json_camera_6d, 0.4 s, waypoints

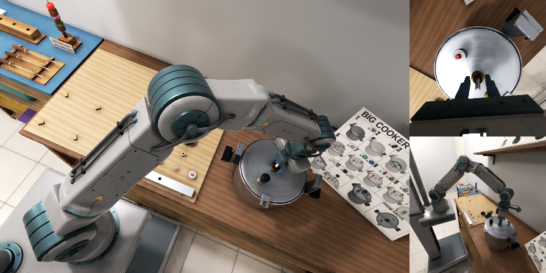R 238 93 731, -11 45 88, 33 86 -40, 34. Base. Camera 1626, 11 -45 -88
{"arm": {"position": [0.238, 0.093, 0.731], "rotation": [0.937, -0.248, 0.247, 0.332, 0.855, -0.398], "gripper": 0.034}, "base": [0.000, 0.000, 0.000]}

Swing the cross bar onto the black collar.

{"arm": {"position": [0.223, 0.064, 0.673], "rotation": [0.901, -0.332, 0.278, 0.418, 0.833, -0.363], "gripper": 0.039}, "base": [0.000, 0.000, 0.001]}
